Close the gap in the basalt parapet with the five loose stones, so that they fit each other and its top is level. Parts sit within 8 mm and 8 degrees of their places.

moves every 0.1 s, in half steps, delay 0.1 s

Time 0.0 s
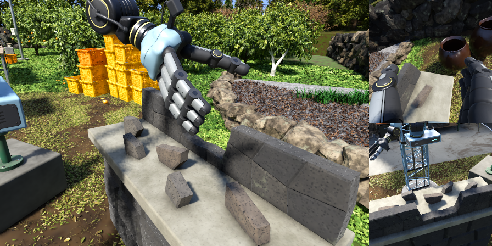C522 R517526353580547462444534425152t500408676i530590678m500590678r470590678e400397401

hold
R497512510t500503500i500497500m500497500r500497500
R492528524499502503500t500507500i500493500m500493500r500493500
R486554548499504509500t500510500i500490500m500490500r500490500
R480572567500508513500t500510499i500490499m500490499r500490499
R476588579500512517500t500509499i500490499m500490499r500490499
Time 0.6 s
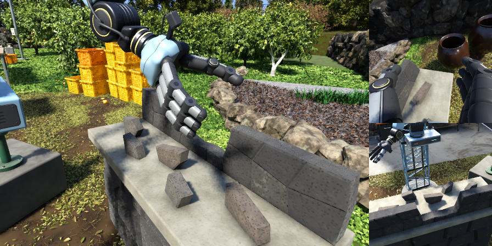C522 R515533359577550461441532425142t500416677i530581679m500581679r470581679e403399405

R474594586499514522500t500508500i500490500m500490500r500490500
R476594586500514523500t500507500i500490500m500490500r500490500
R476588579503514525500t500507500i500489500m500489500r500489500e521554616
R479580570505514524500t500507500i500489500m500489500r500489500e512556613
R481570564506512521500t500507499i500488500m500488500r500488500
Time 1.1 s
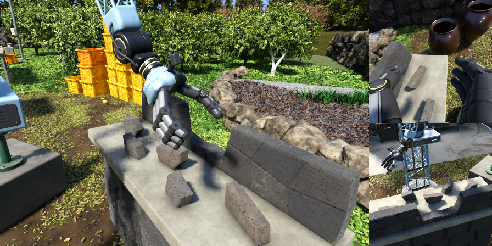C522 R508554377564561453429521433117t500427676i530567678m500567678r470567678e412410430

R485562557505510519500t500508499i500495500m500495500r500495500e506546574
R485560552506510517500t500509499i500495500m500495500r500495500e518530532
R485564557507510519500t500509500i500496500m500496500r500496500e536518493
R482570560508512521500t500503500i500499500m500499500r500499500e547516478
R479576565510512522500t500505501i500495500m500495500r500495500
